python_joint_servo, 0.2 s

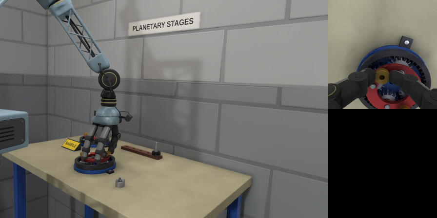R joints -28 44 -44 124 56 35 128, 580 -75 70, 0 0 -100, -100 9 0, 19, tips 0 -22 176, 30 95 176, 0 19 178, -30 94 177. Torso joints 582. Base. Camera -239 -569 348, 94 31 -11, 32 -95 5
arm.servo_j([-0.487, 0.764, -0.763, 2.168, 0.985, 0.611, 2.227])
arm.gripper.move(0.019)
arm.move_thumb(0.000, -0.022, 0.176)
arm.move_index(0.030, 0.095, 0.176)
arm.move_middle(0.000, 0.019, 0.178)
arm.move_ring(-0.030, 0.094, 0.177)
torso.move(0.582)
base.move(0.000, 0.000, 0.000)

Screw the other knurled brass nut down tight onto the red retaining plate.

arm.servo_j([-0.523, 0.788, -0.810, 2.167, 1.026, 0.643, 2.432])
arm.gripper.move(0.005)
arm.move_thumb(0.000, -0.023, 0.175)
arm.move_middle(0.000, 0.019, 0.179)
